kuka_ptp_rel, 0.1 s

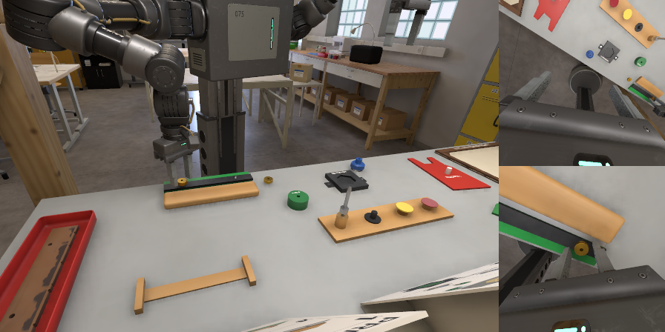R joints 94 64 -120 130 -68 -15 134, 349 -391 45, 0 0 -100, 32 -95 0, 40. L joints 131 17 -114 86 -84 39 152, 546 185 385, 0 0 -100, 0 -100 0, 110. Torso joints 797. Camera 930 -590 414, -70 52 -49, 58 81 3

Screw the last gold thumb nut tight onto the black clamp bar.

R: PTP_REL {A1 0.12, A2 -0.30, A3 0.32, A4 -0.10, A5 -0.28, A6 0.36, A7 -4.24}
L: PTP_REL {A1 -0.03, A2 -0.06, A3 -0.06, A4 -0.14, A5 0.00, A6 0.03, A7 -0.10}
